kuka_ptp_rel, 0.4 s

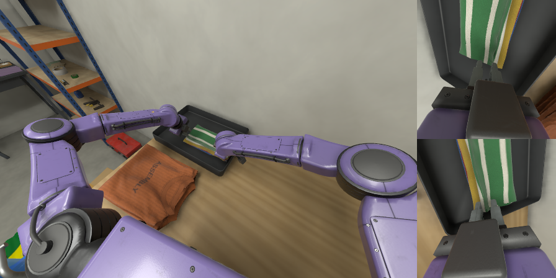R joints 106 -4 60 84 -87 -59 30, 544 123 891, 49 17 -85, 87 -16 47, 21. L joints 106 68 60 101 -85 -55 -48, 589 347 891, 46 -9 -88, -87 16 -47, 20. Torso joints 731. Base. Head 22 48. Camera 123 30 1446, 62 25 -74, 37 -93 0

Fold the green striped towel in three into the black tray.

R: PTP_REL {A1 3.19, A2 0.50, A3 1.26, A4 3.06, A5 2.21, A6 -1.73, A7 1.64}
R: GRIP(24.0)
L: PTP_REL {A1 3.21, A2 3.14, A3 0.21, A4 3.51, A5 1.46, A6 -3.86, A7 0.80}
L: GRIP(24.0)
